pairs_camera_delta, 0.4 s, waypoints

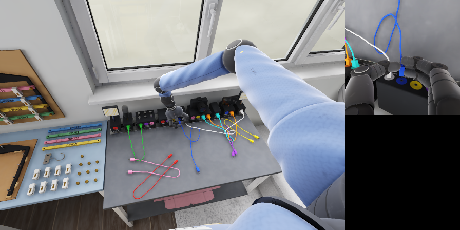R 54 66 1158, 32 61 72, -93 35 12, 3, tips 0 -16 159, 15 6 160, -15 13 160. Base. Head -16 49. Camera 960, 4 -66 -75

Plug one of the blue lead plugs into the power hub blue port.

position x=-3 y=-7 z=+10 rotation rx=-0.2 ry=-0.4 rz=-0.5 grip=-3 thumb thumb_x=+0 thumb_y=+19 thumb_z=-13 index index_x=+0 index_y=-15 index_z=-10 middle middle_x=+0 middle_y=-16 middle_z=-9 | base forward=+0 left=+0 turn_left=+0.0
